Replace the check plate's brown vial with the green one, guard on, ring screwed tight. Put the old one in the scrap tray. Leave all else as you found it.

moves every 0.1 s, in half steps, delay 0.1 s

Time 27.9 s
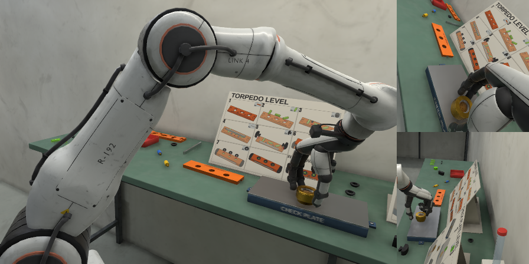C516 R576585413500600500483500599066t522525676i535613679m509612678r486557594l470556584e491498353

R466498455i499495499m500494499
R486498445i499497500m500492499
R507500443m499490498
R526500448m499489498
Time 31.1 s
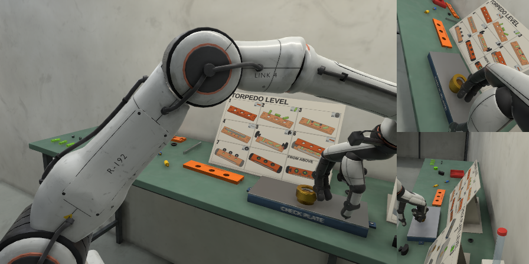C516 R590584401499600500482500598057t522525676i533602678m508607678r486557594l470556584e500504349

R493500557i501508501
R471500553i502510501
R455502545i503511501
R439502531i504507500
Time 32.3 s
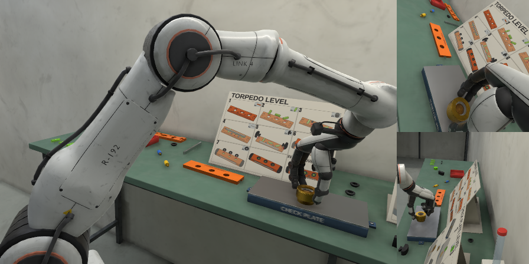C516 R579585416500600500483500598058t522526676i534606678m509605678r486557594l470556584e493500354

R498500499500498500500t500504500i500495500m500495500
R498498499500488500500t500503500i500495500m500495500
R498496499500478500500t499503500i500495500m500495500
R499496497500474500500t499504500i500501500m500501500
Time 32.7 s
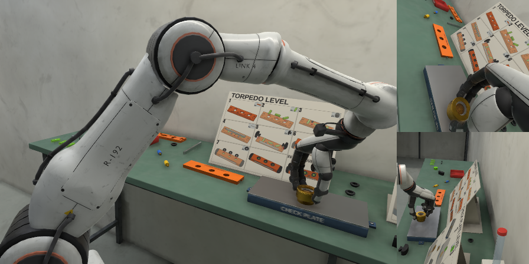C516 R579585416500600500477500597048t522530676i534600678m509600678r486557594l470556584e494501355

R499496497500472500500t500503500i500498500m500498499
R499494497500472500500t501510498i499493499m500493498r500500497l501500498
R500494500499476502500t502518496i498488497m499488496r500500496l501501496
R500496500499486502500t502521495i498488497m499488496r500500496
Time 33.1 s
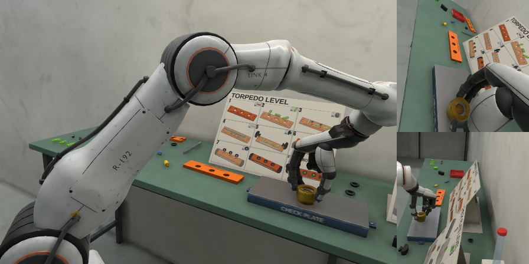C516 R579584416501600500457500590045t521533676i534600678m509599678r486557592l470556583e499505357

R499498497t502522495i499487497m499487496r500500496l501501496
Rm500488497r500500496l501501497
Rr500501496l500501497
Rr500501496l500501497
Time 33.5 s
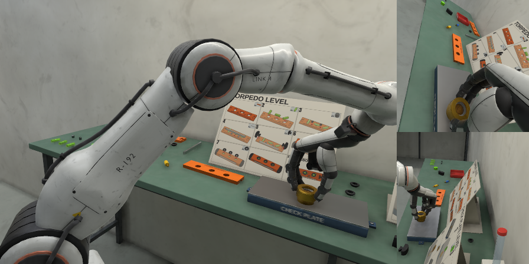C516 R579584416500600500453500588044t522533676i535599678m508598678r486557587l470557578e501507357

Rt501516497i498491498m500491497
R498498499500498500500t500505499i499497499m500497499r500500501l501500501
Rt500499500i500501500m500501500
R499502497t500499500i500501500m500501500r500499502
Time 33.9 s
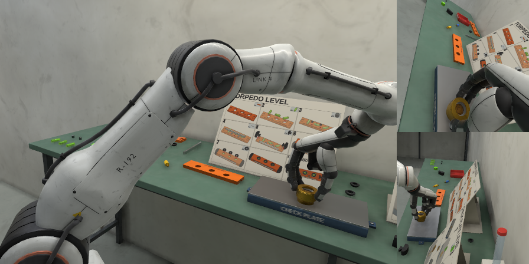C516 R579584416500600500453500588045t521532676i534599678m508598678r486558585l470558577e501507358

R499504497t500499500i500502500m500502500
R498504499500502500500t500498500i500502500m500502500
R498500499500508500500t500495500i500506500m500506500r500500501l500499502
R498498499500524500500t500495500i500506500m500507499r500500503l500498503
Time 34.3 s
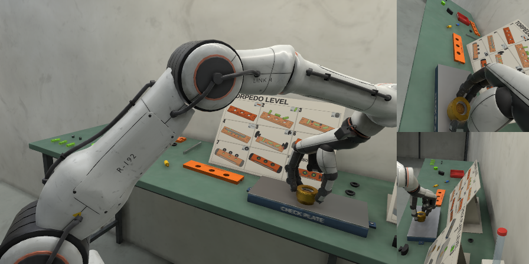C516 R579585416500600500454500589050t521530676i535602678m508602678r487557586l470558578e501507358

R498498499501540498500i499504500r499501505l500498504
R498498499501550498500m500502500r499501505l500499504
R498496499501552498500r499500503
R498496499501548498500m500499500r500500502l500500502
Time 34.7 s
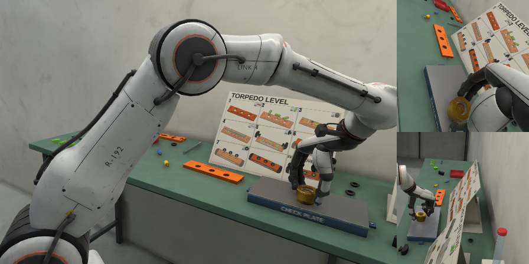C516 R579585416499600499483500599060t521526676i534607678m508608678r486558592l470556583e495501355

R496496498501542498500
R498498499502526496500r500500501
R497498501
hold
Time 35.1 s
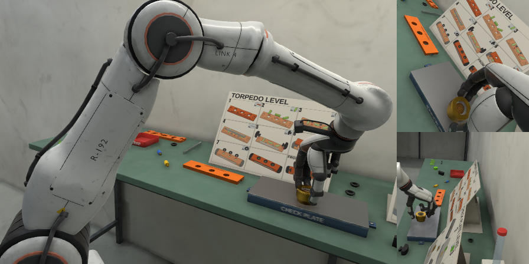C516 R579585416500600500509500600060t521526676i534607678m508607678r486557593l469555584e486496352

R498498499500500500500
hold
hold
Rt500503500i500497500m500498500
Rt500505500i500495500m500495500
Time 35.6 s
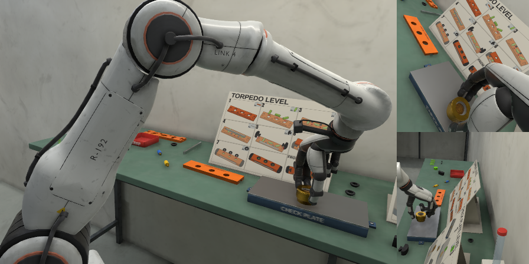C516 R579585416500600500509500600060t521526676i534607678m508607678r486557593l469556584e486495352

Ri500495500
Rt500504500i500495500m500495500
Rt500503500i500495500m500495500
Rt500504500i500499500
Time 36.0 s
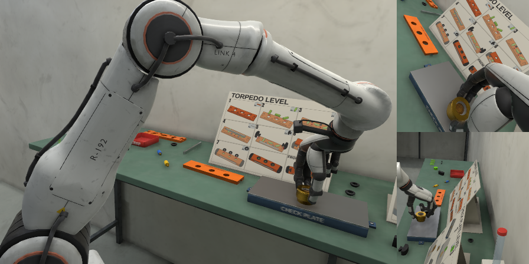C516 R579585416500600500509500600050t522530677i534602678m508602678r486557593l469556584e486495352

Rt499500500i500499500m501500500
Rt500508499i499495499m500497499r500500499l501500499
Rt501517497i499491498m500493498r500500496l501501496
Rt502523495i499488498m500490497
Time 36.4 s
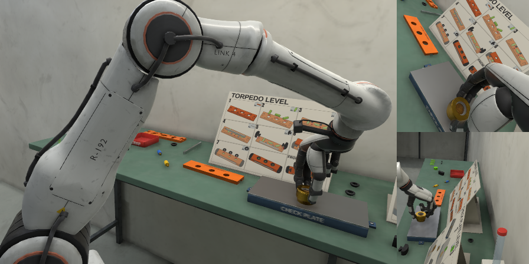C516 R579585416500600500509500600047t521532677i533600678m509600678r486557593l470556584e486495352

Rr500500496l501501496
Rt502523494i499487497m500489496r500500496l501501497
R498498499500496500500t502522495r500501496l501501497
R498498499500480500500m499489497r500501496l500501497
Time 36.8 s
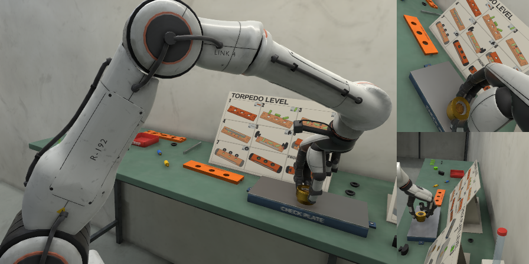C516 R579585416500600500508500600044t521534676i534600678m509599677r486557587l470557578e486495352

R498498499500460500500i498487497r500501496l500501497
R498496499500446500500
R498496499500440500500t503522495r500501496l500501497
R498494499499438502500
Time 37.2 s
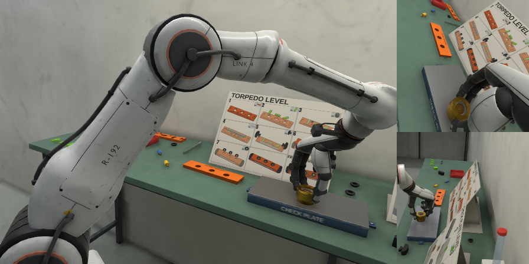C516 R579585416501600500476500597044t521533677i534599678m508598678r486558583l470558575e493500354

R499494497498438504500
R499494497498440504500r499502499
R500496500499450502500
R499496502499470502500
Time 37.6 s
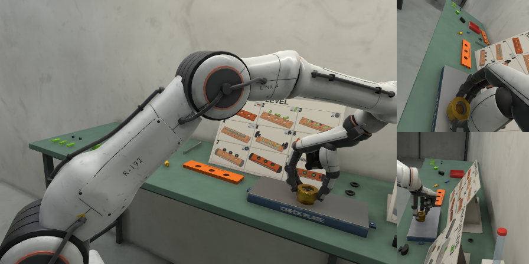C516 R579584416501600501435500576044t521533677i534599678m508598678r486560580l469559573e505511359

hold
hold
hold
R498488499
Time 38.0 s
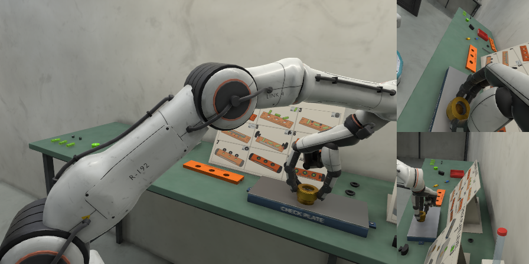C516 R579584416500600501429500571044t522533677i534599678m508598678r486560580l469559573e508515362

R498474499
R498460499498500499500
R496452500498502499500
R486460507500516500500
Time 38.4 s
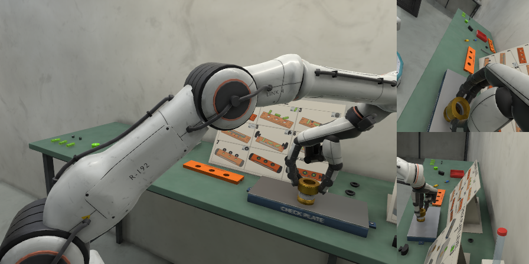C516 R579578416500600500429500571044t522533677i534599678m508598678r486560580l469559573e508515362

R479478512500530500500
R472490518500536500500
R468496521502536501500
R468498521503536499500
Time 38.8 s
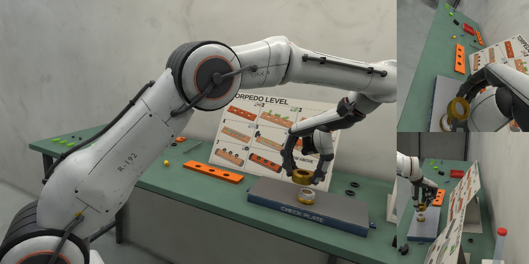C516 R574574419499600499446500584044t522533677i534599678m508598678r486560580l469559573e501507360

R469500519501536498500
R469502519501538498500
R469504519504536497500
R469508519504536497500
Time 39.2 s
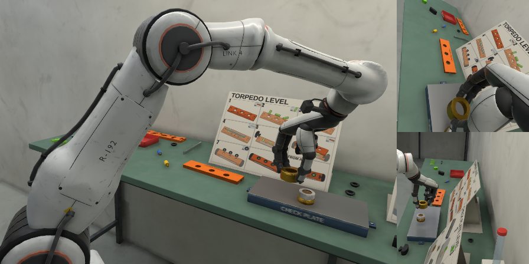C516 R568575424499600499472501596044t522533677i534599678m508598678r486560580l469559573e489498357

R472512518501538498500
R475520515501536498500
R479524512503536499500
R485528508503538499500
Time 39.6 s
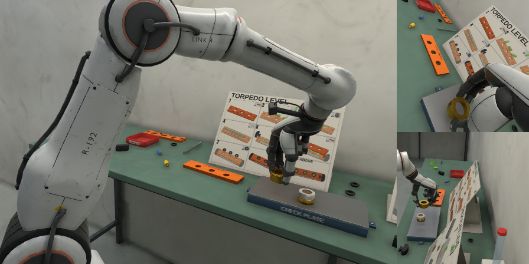C516 R562579428499600499499501600044t522533677i534599678m508598678r486560580l469559573e478492354

R491530505501536498500
R492532503501528498500
R496528500502520496500
R496520498
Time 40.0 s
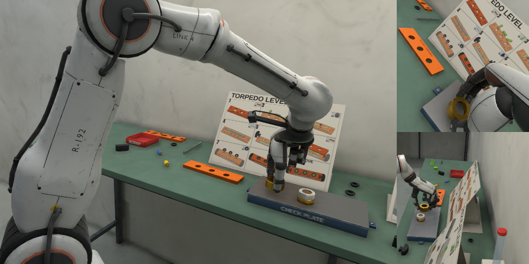C516 R561586429499600500523501597044t522533677i534599678m508598678r486560580l469559573e471489352

R498508499
hold
R499500497500500500500
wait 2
R498500499t502517496i498490498m500493498r500501499
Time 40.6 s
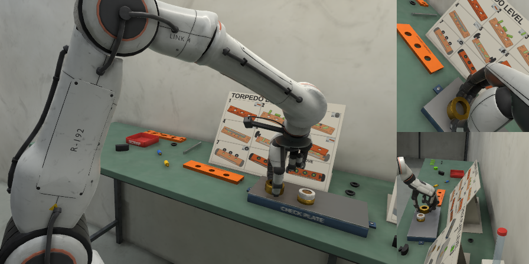C516 R561588429500600500526500597045t521532677i534600678m508598678r486561580l469559573e470489352

Rt501506499i499497499m500497499r500500499
Rt500499500i500501500m500501500r500499500
R498498499t500499500i500501500m500501500r500499500
R498496499t500499500i500502500m500502500
R498492499t500498500i500502500m500502500r500501500
R499484497t500497500i500504500m500504500
R499476497t500497500i500503500m500503500
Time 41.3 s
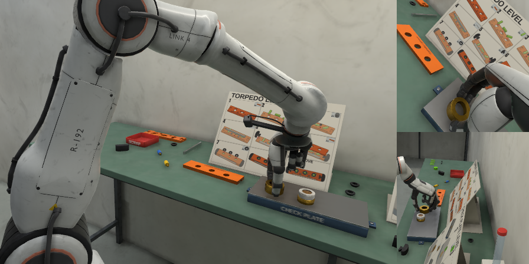C516 R561587429500600500526500597051t521530677i534603678m508601678r486560580l469559573e470489352

R499468497t500499500i500501500r500499502l500499502
R504462495r500496505l501496504
R531462477m501501500r500498508l501497507
R556470456r500499506l501499504
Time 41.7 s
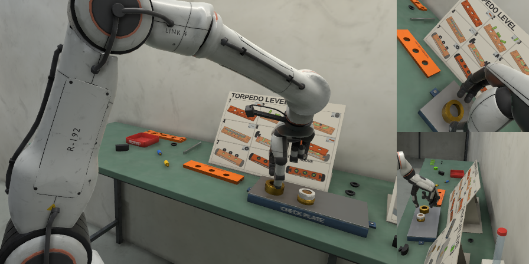C516 R562580428500600500525500597055t521528677i534605678m508604678r486557584l469556576e468488351

R566484449r500500503l501500503
R564496453r500500503l500500502
R548504463l500500502
R532508475r500500503l500500503
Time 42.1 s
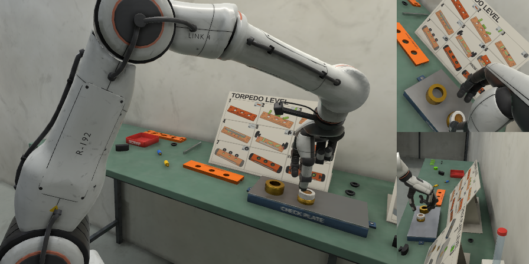C516 R576577418500600500525500597055t521528677i534604678m509604678r486557590l469556581e476491351

R512506488r500500503
R502500496r500500503l501500503
R498496499
hold
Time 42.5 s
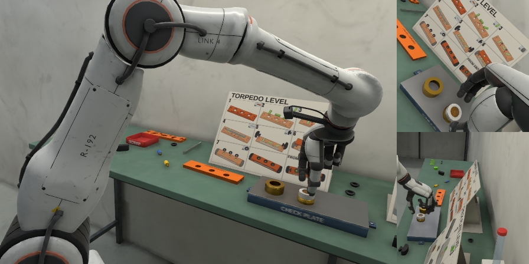C516 R579579416500600500525500597055t521528677i534604678m509604678r486557593l470556584e480492351

R498500499t500503500i500497500m500497500
R496508498t500505500i500494500m500495500
R496518498t500505500m500495500
R496524498t500505500i500494500m500495500
